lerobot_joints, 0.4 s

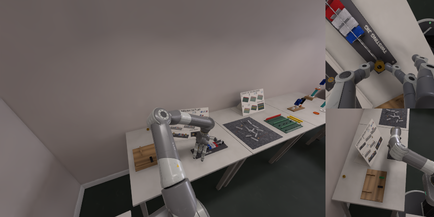R joints 4 65 -69 104 47 77 109, 399 -426 70, 0 0 -100, -67 74 0, 25, tips 0 -26 176, 30 95 176, 0 22 178, -30 95 176. Torso joints 761. Camera 20 116 850, 75 -38 -55, -45 -89 0
{"j1.pos": 3.8, "j2.pos": 64.7, "j3.pos": -68.8, "j4.pos": 103.8, "j5.pos": 46.6, "j6.pos": 76.7, "j7.pos": 108.6, "grip.pos": 16, "thumb_x.pos": 0.0, "thumb_y.pos": -25.7, "thumb_z.pos": 175.7, "index_x.pos": 30.3, "index_y.pos": 95.2, "index_z.pos": 176.2, "middle_x.pos": 0.0, "middle_y.pos": 22.4, "middle_z.pos": 177.5, "ring_x.pos": -30.3, "ring_y.pos": 95.3, "ring_z.pos": 176.3, "t1.pos": 760.9}

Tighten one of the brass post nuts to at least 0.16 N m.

{"j1.pos": 6.1, "j2.pos": 59.9, "j3.pos": -63.8, "j4.pos": 103.9, "j5.pos": 43.5, "j6.pos": 71.2, "j7.pos": 88.0, "grip.pos": 23, "thumb_x.pos": 0.0, "thumb_y.pos": -32.0, "thumb_z.pos": 175.9, "index_x.pos": 30.3, "index_y.pos": 103.2, "index_z.pos": 172.3, "middle_x.pos": 0.0, "middle_y.pos": 28.1, "middle_z.pos": 177.6, "ring_x.pos": -30.3, "ring_y.pos": 103.3, "ring_z.pos": 172.3, "t1.pos": 760.9}
